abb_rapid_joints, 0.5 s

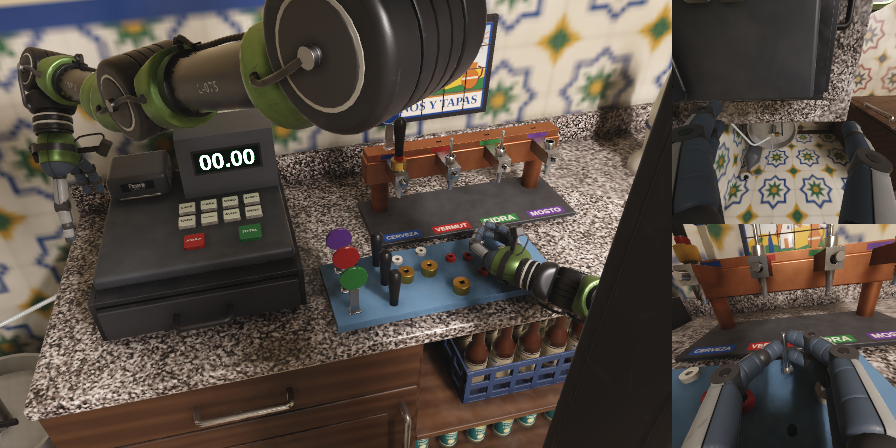R joints 0 -11 70 119 -47 -39, 541 -151 966, 100 0 -7, 0 -100 0, 3, tips 0 -9 145, 12 11 146, -12 10 147. L joints 35 63 24 -28 -116 -48, 579 627 1149, 0 0 -100, -99 12 0, 126, tips 0 75 145, 12 -74 147, -12 -74 147. Torso joints 825. Base. Camera -289 327 1687, 79 -15 -60, -21 -98 -4
T_ROB_R: MoveAbsJ [0.4,-11.4,70.2,118.7,-47.3,-38.6], vmax, fine, tool0;
T_ROB_R: g_MoveTo 2.7;
T_ROB_R: Set_thumb [0.0,-9.4,145.4];
T_ROB_R: Set_index [11.5,10.5,146.3];
T_ROB_R: Set_middle [-11.5,10.3,146.6];
T_ROB_L: MoveAbsJ [35.0,63.3,23.5,-28.4,-115.7,-47.7], vmax, fine, tool0;
T_ROB_L: g_MoveTo 126.1;
T_ROB_L: Set_thumb [0.0,75.2,145.4];
T_ROB_L: Set_index [11.5,-74.1,146.5];
T_ROB_L: Set_middle [-11.5,-74.1,146.5];
Set_torso [824.6];
Set_base [0.0,0.0,0.0];

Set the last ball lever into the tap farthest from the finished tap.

T_ROB_R: MoveAbsJ [1.2,-14.4,79.3,112.6,-45.4,-30.4], vmax, fine, tool0;
T_ROB_R: g_MoveTo 0.0;
T_ROB_R: Set_thumb [0.0,-3.1,142.7];
T_ROB_R: Set_index [11.5,5.2,144.4];
T_ROB_R: Set_middle [-11.5,4.9,144.7];
T_ROB_L: MoveAbsJ [35.0,63.2,23.6,-28.5,-115.7,-47.8], vmax, fine, tool0;
